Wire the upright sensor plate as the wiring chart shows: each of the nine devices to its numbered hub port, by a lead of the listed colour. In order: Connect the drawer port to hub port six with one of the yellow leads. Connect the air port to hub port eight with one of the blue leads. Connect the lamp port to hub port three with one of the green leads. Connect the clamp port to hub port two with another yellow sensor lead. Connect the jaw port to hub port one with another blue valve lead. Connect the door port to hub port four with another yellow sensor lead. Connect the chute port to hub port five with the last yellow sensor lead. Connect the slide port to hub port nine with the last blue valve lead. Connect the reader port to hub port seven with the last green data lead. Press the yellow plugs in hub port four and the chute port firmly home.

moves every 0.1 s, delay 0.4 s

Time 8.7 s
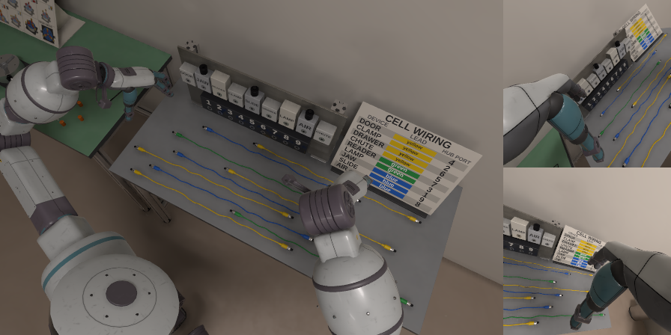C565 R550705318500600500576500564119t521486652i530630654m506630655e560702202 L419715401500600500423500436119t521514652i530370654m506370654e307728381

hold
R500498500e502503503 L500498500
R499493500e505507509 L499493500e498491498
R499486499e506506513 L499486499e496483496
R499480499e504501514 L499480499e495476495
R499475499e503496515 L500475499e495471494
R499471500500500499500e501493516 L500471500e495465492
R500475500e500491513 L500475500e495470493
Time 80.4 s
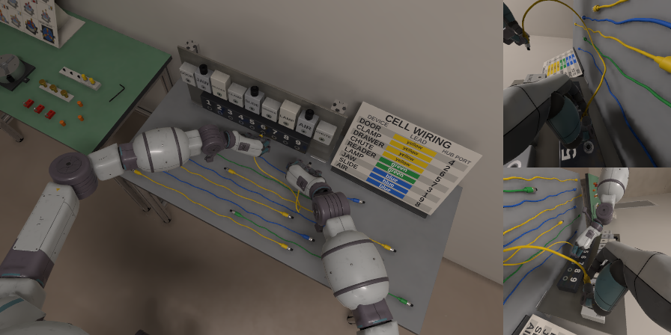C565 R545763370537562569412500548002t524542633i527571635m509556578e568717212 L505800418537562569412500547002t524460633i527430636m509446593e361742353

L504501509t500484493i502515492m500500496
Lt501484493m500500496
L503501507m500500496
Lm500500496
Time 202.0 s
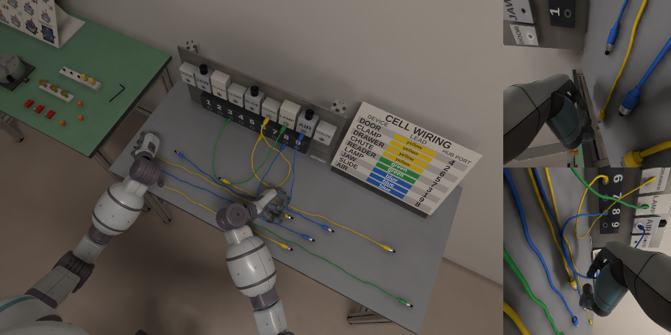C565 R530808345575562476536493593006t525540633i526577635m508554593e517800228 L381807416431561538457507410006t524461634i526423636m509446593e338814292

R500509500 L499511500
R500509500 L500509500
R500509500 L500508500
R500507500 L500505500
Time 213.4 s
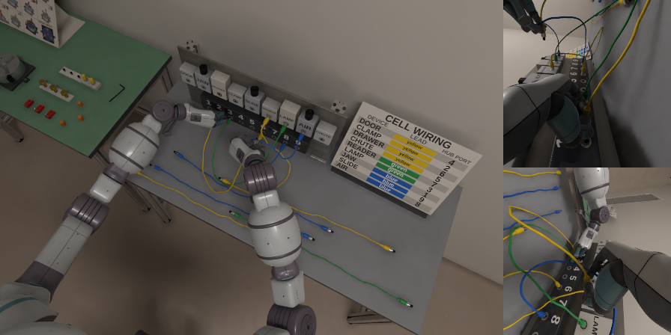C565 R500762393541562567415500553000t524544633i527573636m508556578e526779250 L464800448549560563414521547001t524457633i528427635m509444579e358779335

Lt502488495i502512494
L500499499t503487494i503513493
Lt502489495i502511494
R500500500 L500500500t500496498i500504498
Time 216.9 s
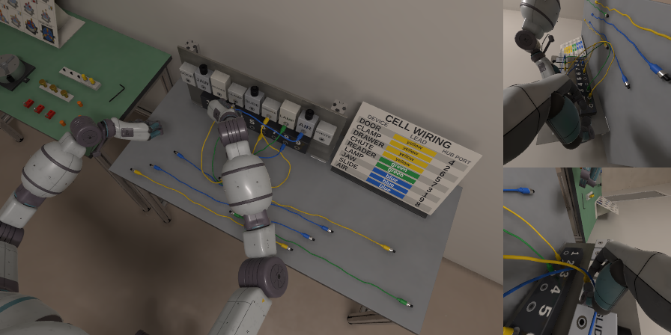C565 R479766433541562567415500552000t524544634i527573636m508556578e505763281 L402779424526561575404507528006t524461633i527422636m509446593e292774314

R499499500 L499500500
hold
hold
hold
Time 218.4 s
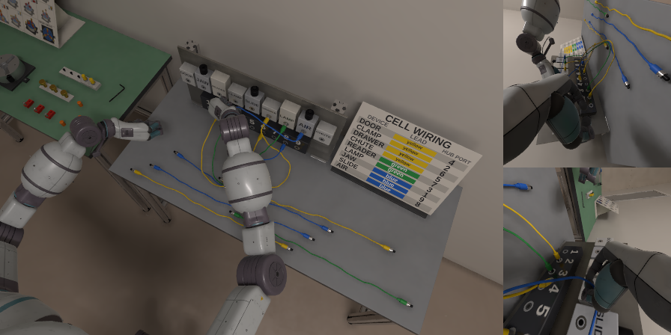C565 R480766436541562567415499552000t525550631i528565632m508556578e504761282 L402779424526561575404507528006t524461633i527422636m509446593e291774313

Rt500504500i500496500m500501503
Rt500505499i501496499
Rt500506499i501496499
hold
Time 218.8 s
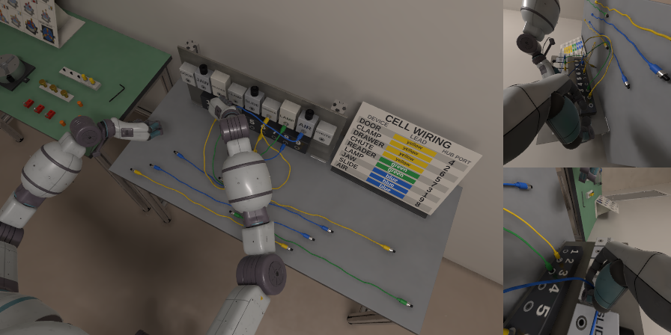C565 R480766436541562567415499552000t524549633i528566635m509553590e504761282 L402779424526561575404507528006t524461633i527422636m509446593e291774313

Rt501505497i500496497
Rt502510494i502491494m500500497
Rt503515491i503486491m500499496
Rt503516491i503486491m500500496
Rm500500496
Rm500500496
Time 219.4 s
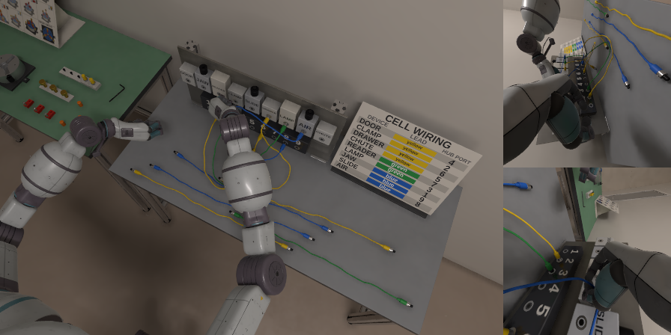C565 R480766436541562567415500552000t524550634i528565636m509554592e504761282 L402779424526561575404507528006t524461633i527422636m509446593e291774313

Rm500500496
Rm500500496
Rm500500496
Rm500500496
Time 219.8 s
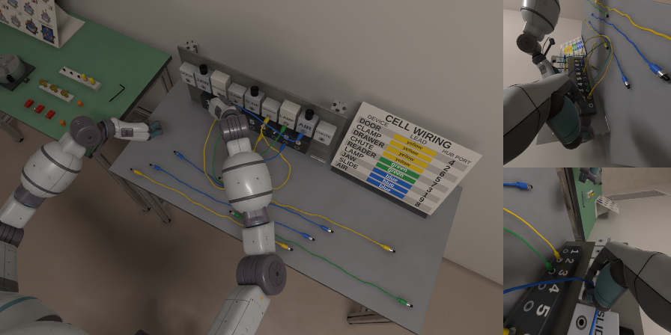C565 R480766436541562567415499552000t523551634i528564635m509554587e504761282 L402779424526561575404507528006t524461633i527422636m509446593e291774313

Rm500500497
Rm500501497
hold
Rm500501499
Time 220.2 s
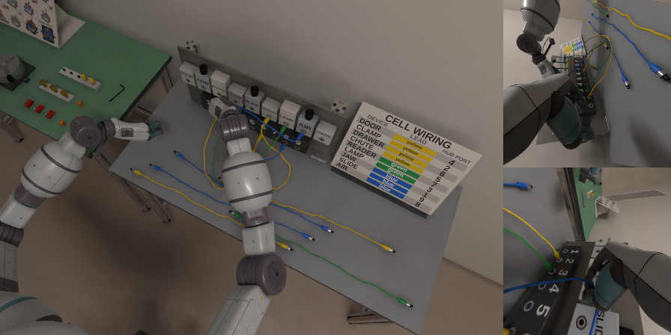C565 R480766436541562567415499552000t523551634i528564635m509554582e504761282 L402779424526561575404507528006t524461633i527422636m509446593e291774313

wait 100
R501496490t503515492i503487492
R503491479t502509497i501493499m500500502
R505486471498500502500t500490511i498510509m500500507
R506485467496499503500t499472516i495530516m500497510
R509486465494499504500t499466514i494536514m500499511
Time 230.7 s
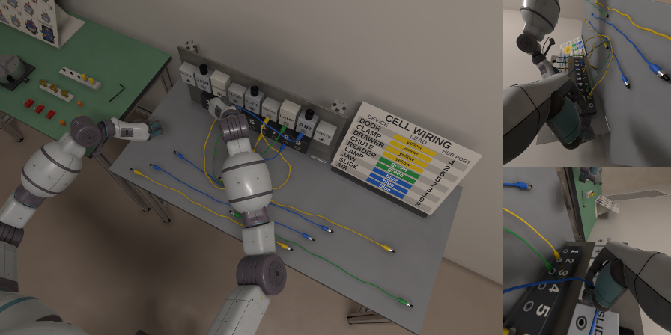C565 R480766436541562567415500552000t523551634i528564635m509555579e504761282 L402779424526561575404507528006t524461633i527422636m509446593e291774313

R511489464492499505500t498473508
R514491465491499506500t499486503i498512502m500501504
R516495465491498507500
R519500466491499507500t500497500
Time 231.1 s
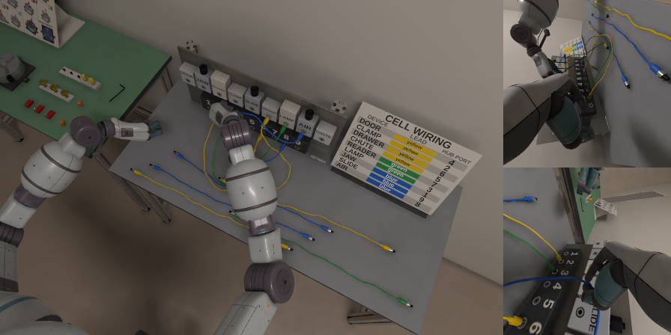C565 R482761425539564566414499552004t523541644i525575645m509554585e510764276 L402779424526561575404507528006t524461633i527422636m509446593e291774313

R521504467490499507500t498498500i500501500
R523507468490498507500t499499500
R524508469490498507500t500499500
R525510470490499507500
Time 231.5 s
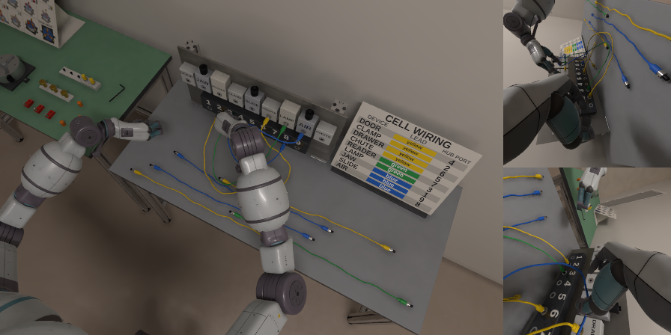C565 R487758410533573560414498550044t522514652i521602653m509554593e519765270 L402779424526561575404507528006t524461633i527422636m509446593e291774313

R524510470490499506500
R524510470491499506500
R524509470491499506500
R522509473492499506500
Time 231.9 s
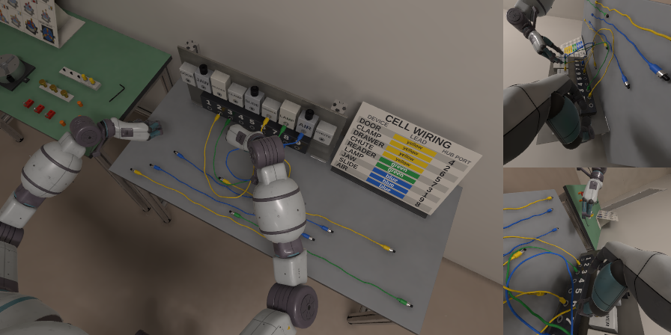C565 R495761396524583550413496549046t521513652i521603653m509554593e526766262 L402779424526561575404507528006t524461633i527422636m509446593e291774313

R520508476493499505500
R515507481495499503500
R511505486497499502500
R505502492498500501500
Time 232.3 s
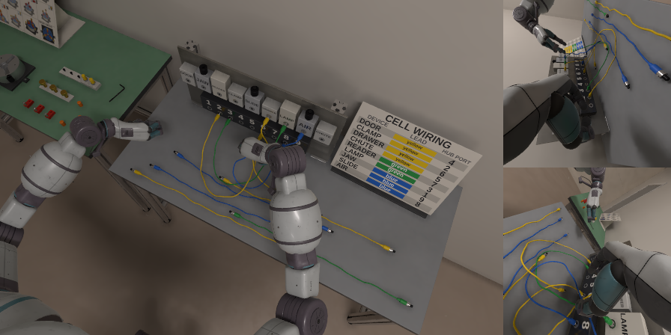C565 R505765383516590540412494548046t521512652i521603653m509554593e533767254 L402779424526561575404507528006t524461633i527422636m509446593e291774313

hold
R500500500499500500500
hold
R499500502500501500500t500501499i500498497
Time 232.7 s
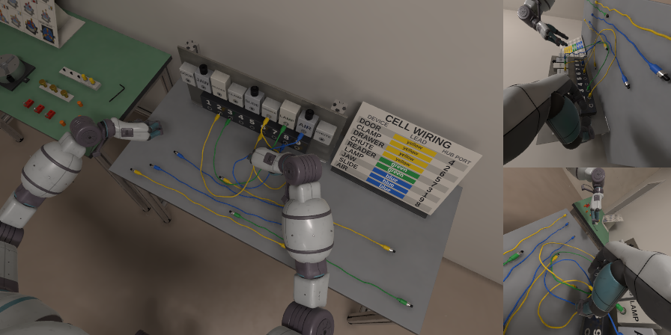C565 R511768374510593534412493547046t521512652i521603653m509554593e536768247 L402779424526561575404507528006t524461633i527422636m509446593e291774313

R491499507501504498500t500504494i501495491
R482500514503508495500t502508486i502492486
R475499519504512492500t503510483i503492486
R472500521504515491500t502509487i502491491
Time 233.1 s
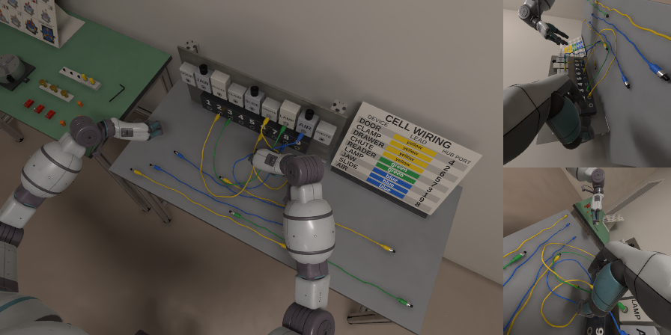C565 R512768373510594533412493547046t521512652i521603653m509554593e536768248 L402779424526561575404507528006t524461633i527422636m509446593e291774313

R472499521505516491500t501509494i502491496
R473500521505516491500t500510498i502490499
R475500520505516490500i501490500
R475500520505515490500i501490500
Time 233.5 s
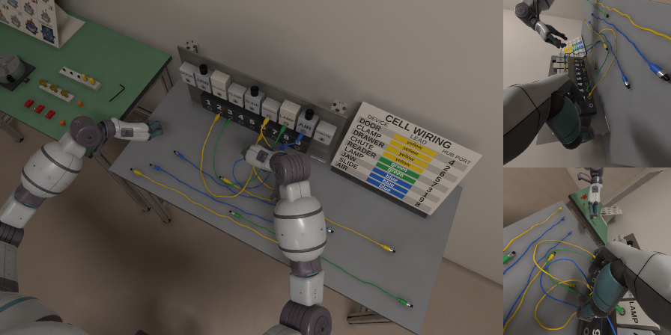C565 R506768379520592534417497556033t524521639i524594639m509554593e534769251 L402779424526561575404507528006t524461633i527422636m509446593e291774313

R475500519505515490500t500505500i500495500
R475500519505516491500t500507500i501496500
R476502519505516491500t500501500i500499500
R477506520505515490500t500499499i501495499m500500499
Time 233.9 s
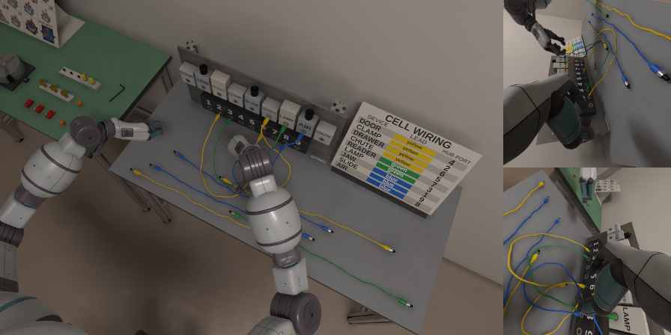C565 R496768387539586532433503574016t524532633i526582635m509554593e527769258 L402779424526561575404507528006t524461633i527422636m509446593e291774313

R479511520505515490500t500498500i500499500m499500500
R482516520505516490500t500503500
R488522517505516490500t500504501m500500501
R494528514505515490500t500502500i500499500
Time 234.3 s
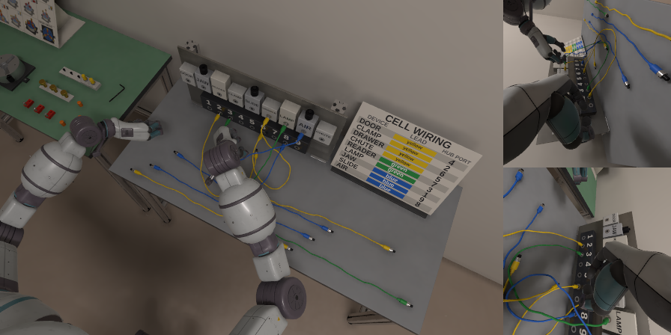C565 R486768396558577526454506589007t524538633i527575635m509554593e514769271 L402779424526561575404507528006t524461633i527422636m509446593e291774313

R501533511505515490500t501505498i501495498m501500498
R506536509505515490500t500502500i500501500m500501500
R510540507504512492500e485507503
R512542506502507495500m500500501
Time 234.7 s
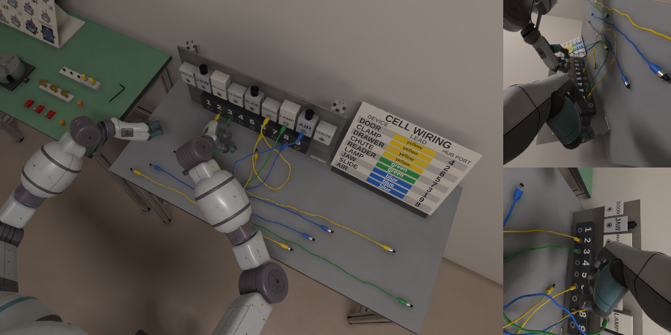C565 R480775403573567515476504597005t524539633i527574635m508554593e501770278 L402779424526561575404507528006t524461633i527422636m509446593e291774313

R518541507501503498500
R522539508
R528536508
R531532508
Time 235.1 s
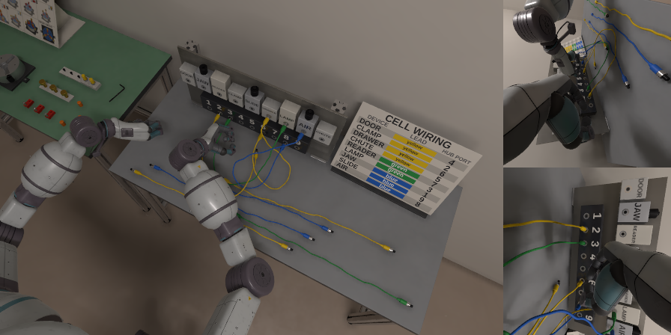C565 R483787406581558504494501600002t525542633i527574635m509555592e495773280 L402779424526561575404507528006t524461633i527422636m509446593e291774313

R535525506
R536519505
R533516503e513498494
R525513501e511498495
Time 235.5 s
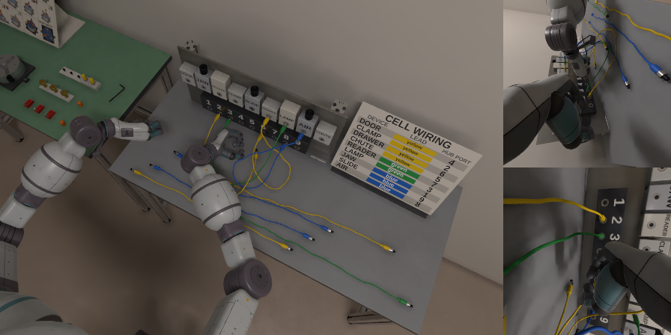C565 R492803409583556502497500600003t524542633i527575635m509554593e494776278 L402779424526561575404507528006t524461633i527422636m509446593e291774314

R514507500
hold
hold
hold
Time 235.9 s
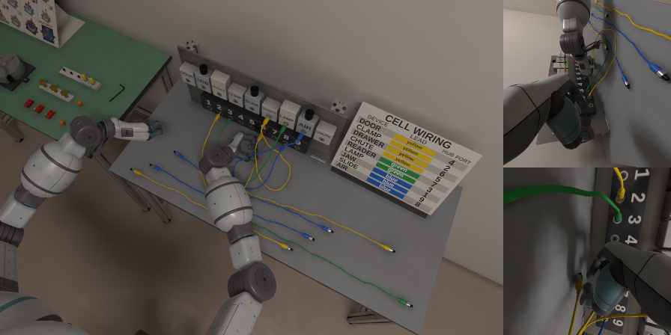C565 R507813412583556502497500600003t524542633i527575635m509554593e498776276 L402779424526561575404507528006t524461633i527422636m509446593e291774313

R502506500
R504510500500500499500
R500508500
R494502500
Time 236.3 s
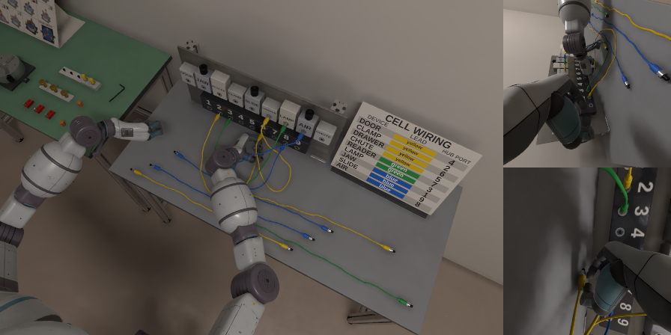C565 R509814412583556503497500600003t524542633i527575635m509554593e499776275 L402779424526561575404507528006t524461633i527422636m509446593e291774313

R489500500
R487500500
R485500500
R484500500
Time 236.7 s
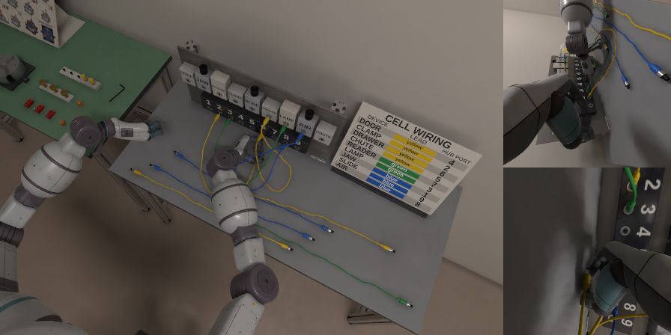C565 R510817412583556502497500600003t524542633i527575635m509554593e498776275 L402779424526561575404507528006t524461633i527422636m509446593e291774313

R483500500
R482500500
R481500500
R480501500
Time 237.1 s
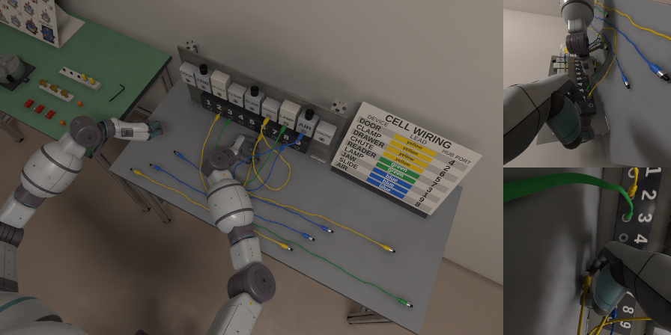C565 R504817412583556503497500600003t524542633i527575635m509554593e495777276 L402779424526561575404507528006t524461633i527422636m509446593e291774313

R481501500
R483500499
R486500500e495499503
R488500500
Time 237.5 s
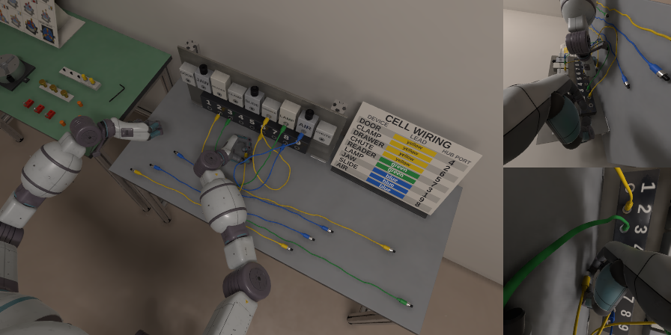C565 R498817412583556503497500600003t524542633i527575635m509554593e492778277 L402779424526561575404507528006t524461633i527422636m509446593e291774313

R492500500
R494498500
R500489500
R503478498
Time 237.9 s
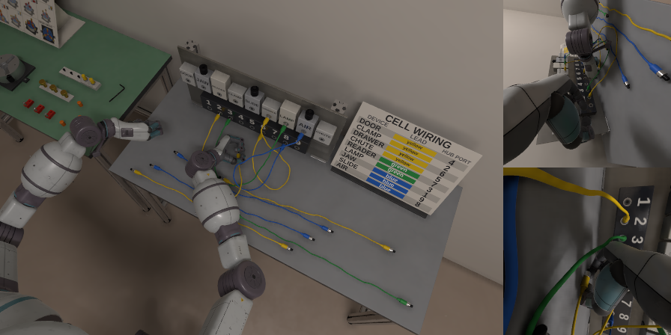C565 R490817412583556503497500600003t524542633i527575635m509554593e488779278 L402779424526561575404507528006t524461633i527422636m509446593e291774313

R502469492
R497465487
R494466484e513496497
R493471485
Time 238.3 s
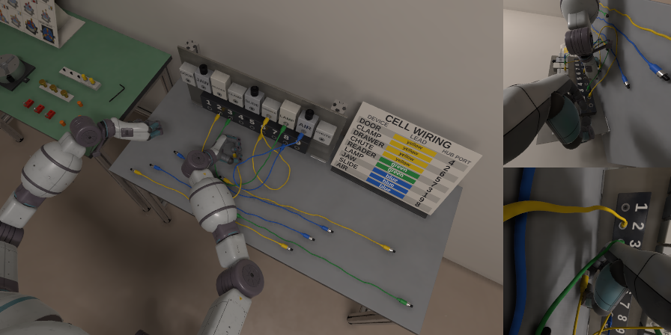C565 R488815412583556503497500600003t524542633i527575635m509554593e488778279 L402779424526561575404507528006t524461633i527422636m509446593e291774313

R493478487
R495484491
R497491495
hold
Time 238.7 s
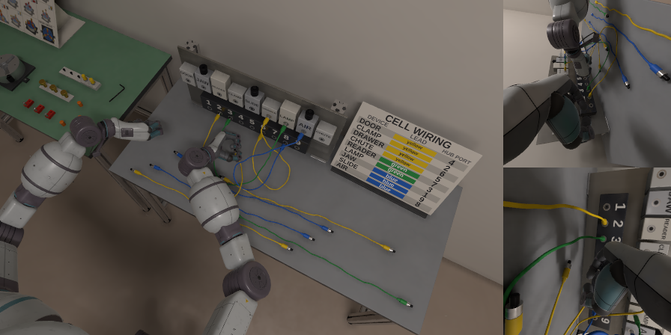C565 R487800406583556503496500600003t524542633i527575635m509554593e494777277 L402779424526561575404507528006t524461633i527422636m509446593e291774313

R500500500
hold
R499499499t500499500i500502500 L501500500
R494491494t500498500 L509501498500498500500
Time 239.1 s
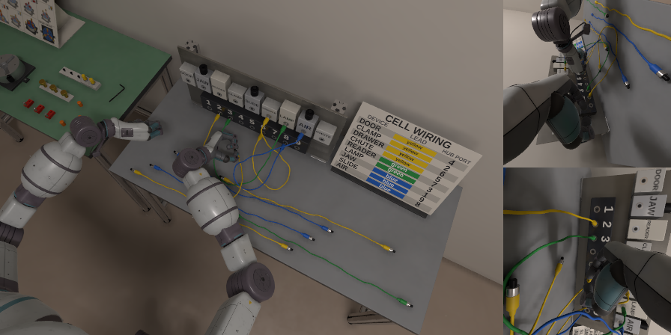C565 R485794403583556503496500600003t524542633i527575635m509554593e495777276 L402779424526561575404507528006t524461633i527422636m509446593e291774313

R489482488 L518502496500496500500
R483472482 L528503494500495500500
R480467478500499501500e505496500 L534504493500493500500
R481463474500497501500e510496498 L539505492500492500500
R487461469500496501500i499500500e514497495 L542506491500491500500
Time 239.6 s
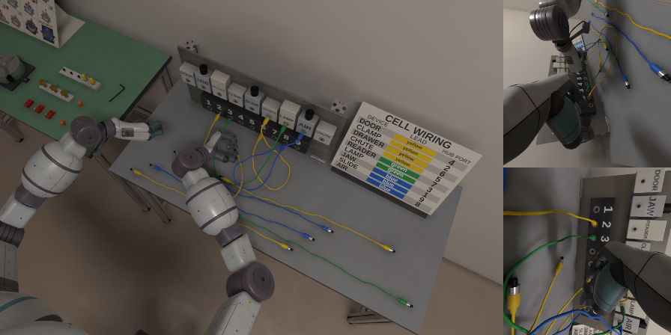C565 R484793402583556503497500600004t524541633i527576635m509554593e495777276 L403779424525561575404507527006t524461633i527422636m509446593e292775314

R499465464500496501500e520500489 L544506491501489500500
R512469462500496501500e528501482 L545505491501489500500
R527479462500496501500e535503473 L545505491500489500500
R538487465501496501500e540504466 L544505491500488501500
